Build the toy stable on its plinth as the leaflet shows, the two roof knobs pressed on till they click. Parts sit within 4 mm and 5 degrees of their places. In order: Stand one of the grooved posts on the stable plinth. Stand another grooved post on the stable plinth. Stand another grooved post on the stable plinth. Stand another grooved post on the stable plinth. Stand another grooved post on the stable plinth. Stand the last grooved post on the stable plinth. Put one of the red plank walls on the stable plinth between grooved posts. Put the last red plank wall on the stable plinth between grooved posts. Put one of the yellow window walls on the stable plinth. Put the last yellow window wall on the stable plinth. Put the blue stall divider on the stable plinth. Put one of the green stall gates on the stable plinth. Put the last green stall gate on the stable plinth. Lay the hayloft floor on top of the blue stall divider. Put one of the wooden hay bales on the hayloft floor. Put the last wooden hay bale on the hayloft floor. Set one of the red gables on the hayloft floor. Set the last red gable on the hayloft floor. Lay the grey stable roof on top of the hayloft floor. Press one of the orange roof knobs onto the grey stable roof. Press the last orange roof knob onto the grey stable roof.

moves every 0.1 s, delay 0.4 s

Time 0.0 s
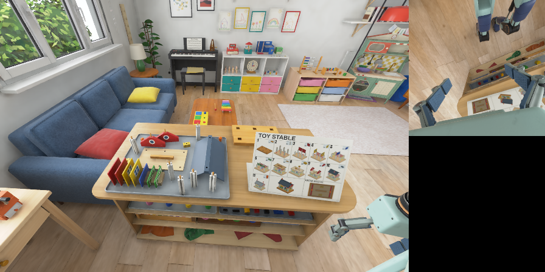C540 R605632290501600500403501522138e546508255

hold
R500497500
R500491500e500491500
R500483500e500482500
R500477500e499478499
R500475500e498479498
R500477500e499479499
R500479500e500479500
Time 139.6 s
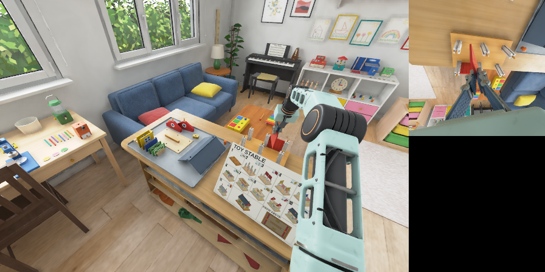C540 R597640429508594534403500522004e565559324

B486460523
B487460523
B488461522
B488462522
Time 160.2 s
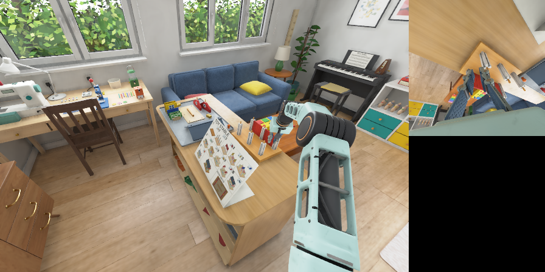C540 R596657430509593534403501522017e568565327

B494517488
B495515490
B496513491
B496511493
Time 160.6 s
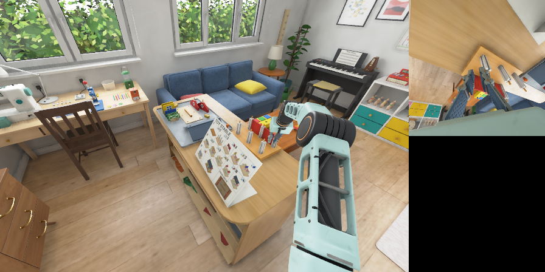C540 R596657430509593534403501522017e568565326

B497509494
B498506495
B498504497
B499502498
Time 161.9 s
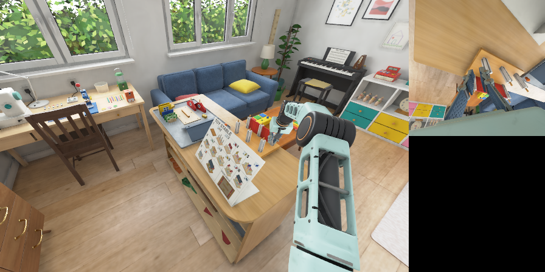C540 R596657430509593534403501522017e567565326

B503509495
B504510494
B504512492
B505514491
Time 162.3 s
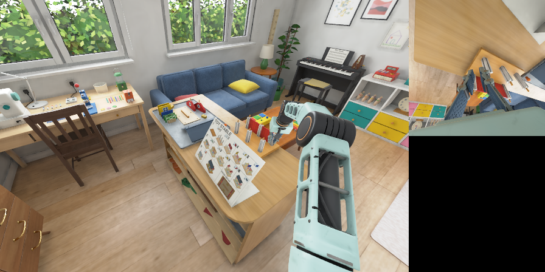C540 R596657430509593534403501522017e567565326

B506516490
B506517490
B507519488
B507521487
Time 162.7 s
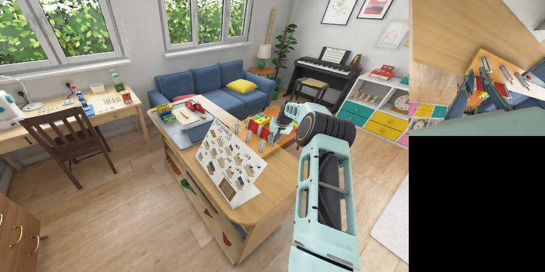C540 R596658430509594534403501522017e567565326

B508523486
B509524485
B510526484
B510528483
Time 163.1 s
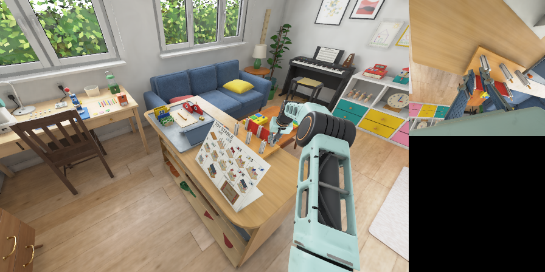C540 R596657430509593534403501522017e567565326

B510528483
B511530482
B511531481
B512533480
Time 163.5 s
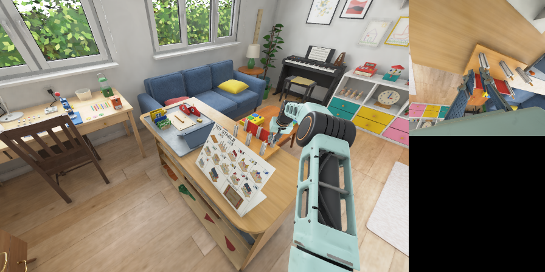C540 R596658430509593534403501522017e568565325

B512533479
B513534478
B513536478
B513536478
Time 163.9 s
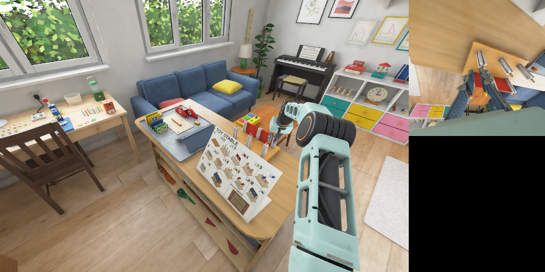C540 R596657430509594534403501522017e568565325

B514537477
B514538476
B514538476
B514539476
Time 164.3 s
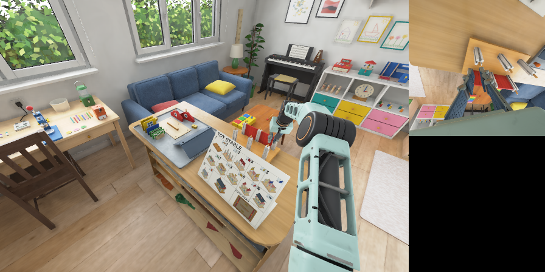C540 R596657430509594534403501522017e568565325

B515539476
B515541475
B515540475
B515541475
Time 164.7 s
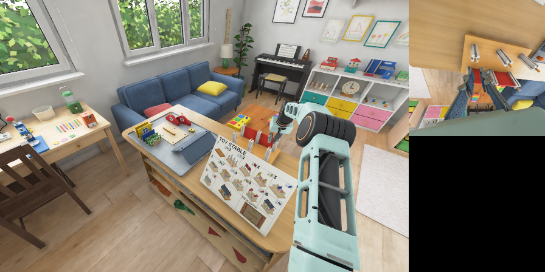C540 R596657430509593534403501522017e568565325

B515541475
B515540475
B515539475
B515539475
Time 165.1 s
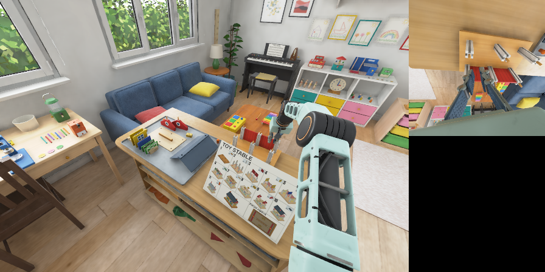C540 R596657430509593534403501522017e568565325

B515540476
B514540476
B514539476
B514538476
